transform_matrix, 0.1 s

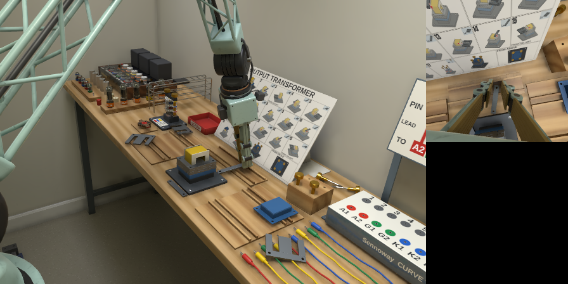R 810 301 52, 24 0 -97, -32 -94 -8, 26. Camera 104 -513 639, 52 73 -45, 83 -56 5
matrix: 0.917 -0.321 0.238 0.810 -0.331 -0.944 0.001 0.301 0.224 -0.079 -0.971 0.052; gripper: 0.026

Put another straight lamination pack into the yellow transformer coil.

matrix: 0.916 -0.320 0.242 0.811 -0.330 -0.944 0.002 0.300 0.228 -0.082 -0.970 0.048
